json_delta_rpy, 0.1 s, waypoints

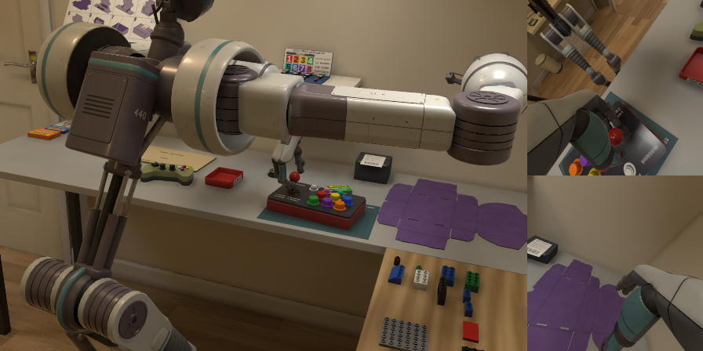R 714 -635 282, 0 1 -100, 99 -16 0, 119, tips 21 -14 152, 30 130 154, 6 130 155. L 599 -125 106, 44 -17 -88, 87 -17 46, 42, tips 21 -27 153, 34 -88 155, 9 -89 154. Base. Camera -881 -785 729, 83 43 -36, 48 -88 5

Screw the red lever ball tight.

{"right": {"position": {"x": 0.0, "y": 0.4, "z": -0.4}, "thumb": {"thumb_x": -0.1, "thumb_y": 0.1, "thumb_z": 0.0}}, "left": {"position": {"x": 0.3, "y": 0.9, "z": -0.4}, "rotation": {"roll": -0.5, "pitch": 0.0, "yaw": 29.0}, "grip": 0.34, "thumb": {"thumb_x": -0.2, "thumb_y": -0.2, "thumb_z": 0.0}, "index": {"index_x": 0.0, "index_y": -0.1, "index_z": 0.0}, "middle": {"middle_x": 0.0, "middle_y": -0.2, "middle_z": 0.0}}, "base": {"forward": 0.0, "left": 0.1, "turn_left": 0.0}}
